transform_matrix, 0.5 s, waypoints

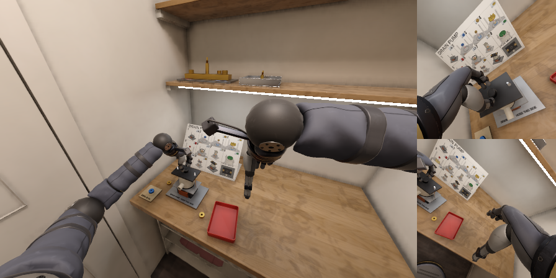R 440 35 382, 0 0 -100, 100 0 0, 96, tips 15 -12 123, 21 106 124, 4 106 125, -13 107 122, -28 104 102. L 606 353 189, 0 0 -100, -100 7 0, 30, tips 15 -24 125, 24 -70 125, 6 -70 126, -10 -40 66, -21 -39 60. Base. Camera 134 34 653, 81 33 -48, 38 -93 0
right matrix: 0.000 1.000 0.000 0.440 1.000 0.000 0.000 0.035 0.000 0.000 -1.000 0.382; gripper: 0.096; thumb: 0.015 -0.012 0.123; index: 0.021 0.106 0.124; middle: 0.004 0.106 0.125; ring: -0.013 0.107 0.122; little: -0.028 0.104 0.102
left matrix: -0.070 -0.998 0.000 0.606 -0.998 0.070 0.003 0.353 -0.003 0.000 -1.000 0.189; gripper: 0.030; thumb: 0.015 -0.024 0.125; index: 0.024 -0.070 0.125; middle: 0.006 -0.070 0.126; ring: -0.010 -0.040 0.066; little: -0.021 -0.039 0.060
base: 0.000 0.000 0.000

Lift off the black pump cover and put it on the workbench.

right matrix: 0.000 1.000 0.001 0.440 1.000 0.000 0.000 0.035 0.000 0.001 -1.000 0.382
left matrix: -0.070 -0.998 0.001 0.605 -0.998 0.070 0.003 0.353 -0.003 0.000 -1.000 0.172; thumb: 0.015 -0.025 0.125; index: 0.024 -0.069 0.125; little: -0.021 -0.039 0.059
base: 0.000 0.000 -0.001
